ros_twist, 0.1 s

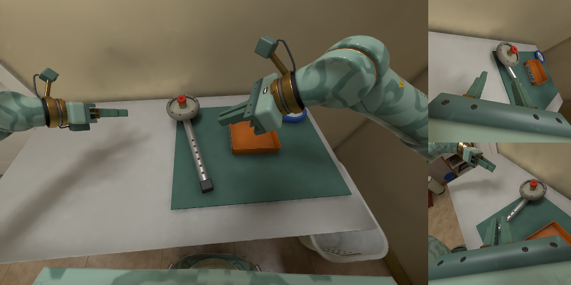R 447 -17 246, 20 74 -64, 96 -29 -4, 7. L 536 295 168, 59 -57 -57, -42 -82 39, 53. Base. Camera 197 2 510, 57 1 -82, 2 -100 0

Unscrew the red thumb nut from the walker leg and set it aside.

right_twist: {linear: {x: 0.026, y: 0.052, z: -0.234}, angular: {x: -0.06, y: -0.07, z: 0.34}}
right_gripper: {position: 0.009}
left_twist: {linear: {x: 0.095, y: -0.104, z: -0.011}, angular: {x: 0.49, y: 0.37, z: -0.23}}
left_gripper: {position: 0.053}
cmd_vel: {linear: {x: 0.000, y: 0.000}, angular: {z: 0.00}}
